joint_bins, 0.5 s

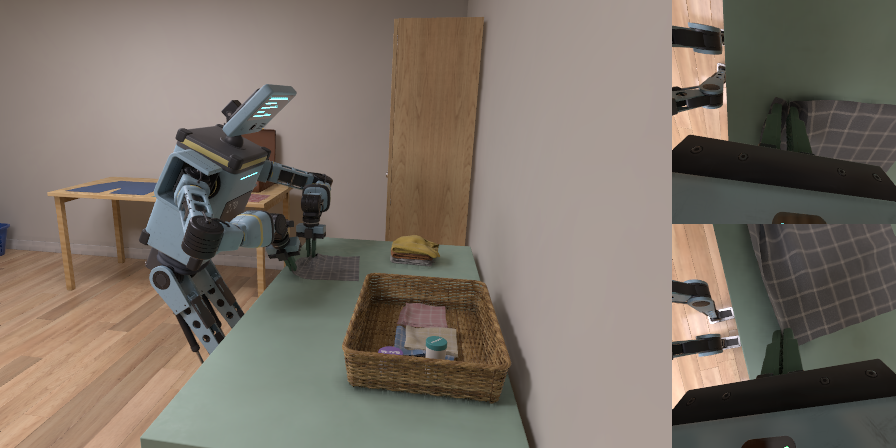R joints 86 61 -84 136 -118 57 -16, 368 -143 39, 19 46 -87, 98 -1 21, 2. L joints 96 31 -91 119 71 -88 -2, 378 87 14, 0 -1 -100, 100 -2 0, 9. Torso joints 423. Base. Camera 824 -1709 622, -18 95 -25, 98 19 1

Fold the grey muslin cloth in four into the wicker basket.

128 128 128 128 128 128 128 0 129 129 129 129 129 127 128 13 128 128 128 128
